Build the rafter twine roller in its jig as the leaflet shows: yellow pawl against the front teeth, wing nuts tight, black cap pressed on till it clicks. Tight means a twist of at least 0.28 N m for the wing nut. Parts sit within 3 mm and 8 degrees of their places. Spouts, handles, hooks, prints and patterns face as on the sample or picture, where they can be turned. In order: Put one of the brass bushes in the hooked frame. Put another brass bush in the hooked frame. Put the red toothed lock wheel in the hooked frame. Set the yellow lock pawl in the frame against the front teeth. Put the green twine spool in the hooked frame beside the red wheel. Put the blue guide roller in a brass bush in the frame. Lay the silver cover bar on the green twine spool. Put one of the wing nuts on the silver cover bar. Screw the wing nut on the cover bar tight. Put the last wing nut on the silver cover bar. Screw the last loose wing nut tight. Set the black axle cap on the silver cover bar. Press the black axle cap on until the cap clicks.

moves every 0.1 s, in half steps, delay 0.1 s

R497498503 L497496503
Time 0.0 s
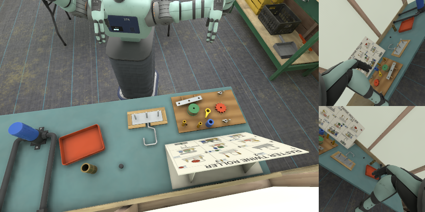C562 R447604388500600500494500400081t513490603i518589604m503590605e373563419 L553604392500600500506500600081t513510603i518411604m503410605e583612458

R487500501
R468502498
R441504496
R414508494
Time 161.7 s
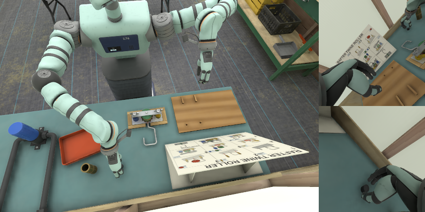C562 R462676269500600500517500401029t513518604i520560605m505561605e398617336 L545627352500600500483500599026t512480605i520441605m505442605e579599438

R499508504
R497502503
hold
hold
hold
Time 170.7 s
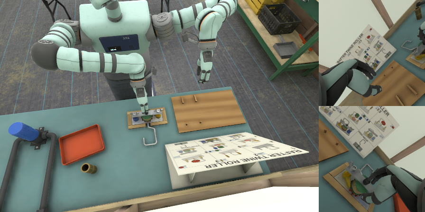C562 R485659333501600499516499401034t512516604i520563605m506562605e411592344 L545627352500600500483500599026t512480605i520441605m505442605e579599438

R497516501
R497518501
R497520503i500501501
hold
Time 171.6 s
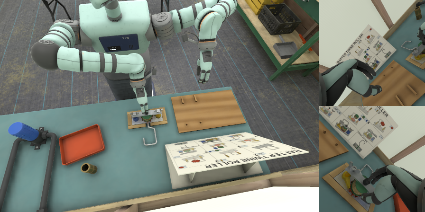C562 R486660333502600498516497401034t512516604i520562605m506562605e411592344 L545627352500600500483500599026t512480605i520441605m505442605e579599438

R495472502t500488500i501519500m500513500
R489446506500500500500
R467426519500500500500i499504499m500505500
R445422530502500501500i499497499e446460511
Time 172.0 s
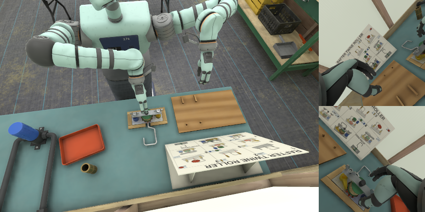C562 R484652333502600497516497401060t512505604i521580606m506575605e409588345 L545627351500600500483500599026t512480605i520441605m505442605e579599438

R435432533503500503500
R437450529505500504500i500498500
R461480517
R486506507
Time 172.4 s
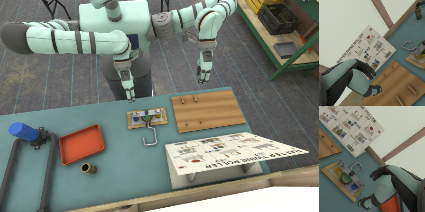C562 R471640340501600499516499401060t512503604i520576605m506575605e397580348 L545627352500600500483500599026t512480605i520441605m505442605e579598438

R497510503
hold
hold
hold
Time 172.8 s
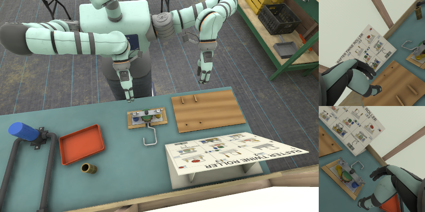C562 R471641340500600500516500401060t512503604i520575605m506575605e396580348 L545627352500600500483500599026t512480605i520441605m505442605e579598438

hold
hold
R498500499
hold
hold
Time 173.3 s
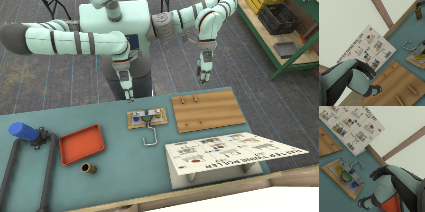C562 R471642340500600500516500401060t512503604i520575605m506575605e396580348 L545627352500600500483500599026t512480605i520441605m505442605e579598438

hold
hold
hold
hold
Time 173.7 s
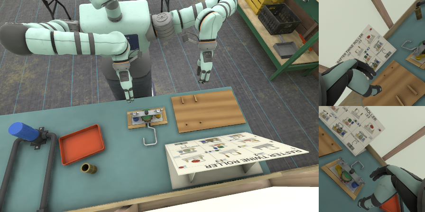C562 R471642340500600500516500401060t512503604i520575605m506575605e395580348 L545627352500600500483500599026t512480605i520441605m505442605e579598438

hold
hold
hold
hold
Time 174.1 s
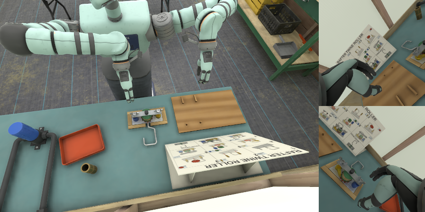C562 R471642340500600500516500401060t512503604i520575605m506575605e396580348 L545627352500600500483500599026t512480605i520441605m505442605e579598438

done
